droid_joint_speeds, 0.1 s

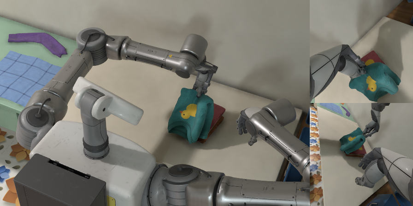R joints 73 103 -70 140 95 -43 12, 489 -307 963, 0 0 -100, 70 71 0, 37, tips 14 24 134, 25 77 135, 6 78 135, -11 78 132. L joints 91 27 -69 99 73 -90 81, 618 -89 960, -27 4 -96, -95 14 27, 0, tips 17 -42 135, 26 -55 136, 10 -58 137, -11 -51 131. Torso joints 606. Base. Camera -694 -507 2219, 66 30 -69, 43 -90 2

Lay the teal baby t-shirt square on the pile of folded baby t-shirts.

[0.00, 0.00, 0.00, 0.00, 0.00, 0.00, -0.01, 0.64, 0.000, 0.000, 0.000, 0.000, 0.000, 0.000, 0.000, 0.000, 0.000, 0.000, 0.000, 0.000, 0.03, -0.05, 0.01, -0.11, 0.09, -0.04, -0.07, 1.00, 0.000, 0.000, 0.000, 0.000, 0.000, 0.000, 0.000, 0.000, 0.000, 0.000, 0.000, 0.000, 0.000, 0.000, 0.000, 0.00]
